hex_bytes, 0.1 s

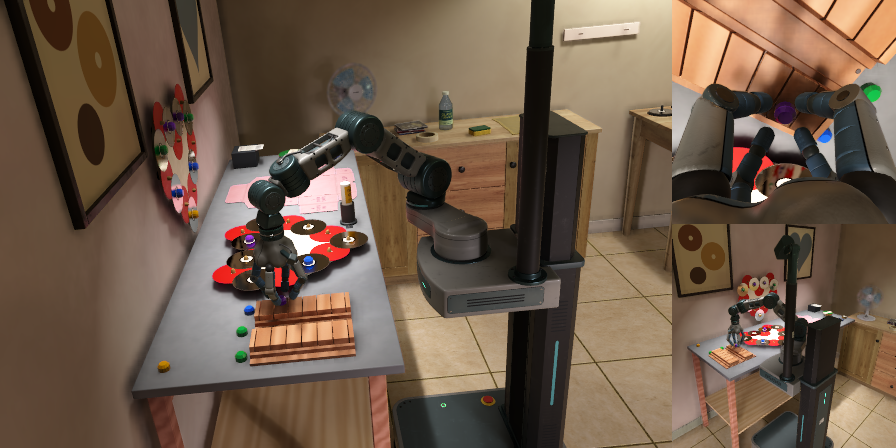R -205 737 1238, 0 100 0, -98 0 22, 42, tips 0 -31 157, 30 0 157, 0 31 158, -30 0 157. Base. Camera 793, -4 41 91, 100 9 0

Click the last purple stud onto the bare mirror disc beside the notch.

801801829800800800BC8800800800800800800800800800800800800800800800
